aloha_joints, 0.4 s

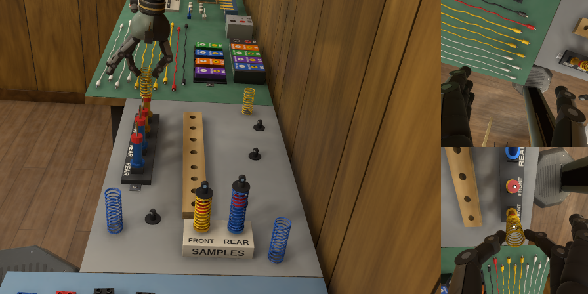R joints 109 6 -110 99 -68 21 10, 454 30 976, -8 1 -100, -99 12 8, 26, tips 0 -22 145, 23 87 140, 0 21 147, -23 90 139. L joints 140 49 -130 123 -74 26 -114, 445 276 1079, 0 0 -100, 0 -100 0, 126, tips 0 76 145, 23 -74 147, 0 -74 147, -23 -74 147. Torso joints 750. Base. Camera 312 -1001 1451, 27 79 -55, 96 -27 8
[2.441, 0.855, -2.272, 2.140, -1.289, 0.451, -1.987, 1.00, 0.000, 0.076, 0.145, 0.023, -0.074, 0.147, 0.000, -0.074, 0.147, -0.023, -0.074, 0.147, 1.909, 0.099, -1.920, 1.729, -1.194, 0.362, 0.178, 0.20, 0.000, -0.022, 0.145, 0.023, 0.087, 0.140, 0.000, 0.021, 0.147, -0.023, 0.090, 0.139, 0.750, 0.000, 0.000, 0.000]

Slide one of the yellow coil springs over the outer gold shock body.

[2.443, 0.854, -2.271, 2.139, -1.291, 0.453, -1.988, 1.00, 0.000, 0.076, 0.145, 0.023, -0.074, 0.147, 0.000, -0.074, 0.147, -0.023, -0.074, 0.147, 1.917, 0.093, -1.942, 1.732, -1.170, 0.365, 0.186, 0.09, 0.000, -0.016, 0.143, 0.023, 0.087, 0.140, 0.000, 0.014, 0.145, -0.023, 0.094, 0.137, 0.750, 0.000, 0.000, 0.000]
